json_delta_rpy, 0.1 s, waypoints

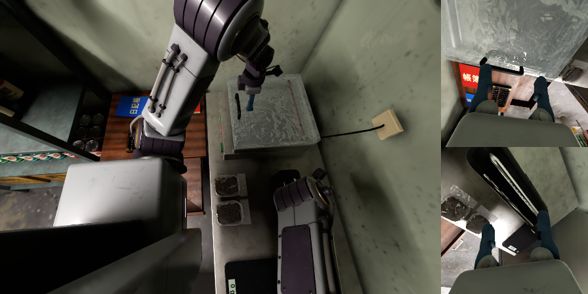R 387 59 1054, 22 -6 -97, 87 -44 22, 72. L 292 433 1076, 0 0 -100, 0 -100 0, 72. Base. Camera 164 56 1578, 3 36 -93, 100 -7 0

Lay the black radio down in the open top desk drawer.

{"right": {"position": {"x": 10.1, "y": 0.3, "z": -4.1}, "rotation": {"roll": -1.1, "pitch": -1.2, "yaw": 7.1}}, "left": {"position": {"x": 0.0, "y": 0.1, "z": 0.0}}}
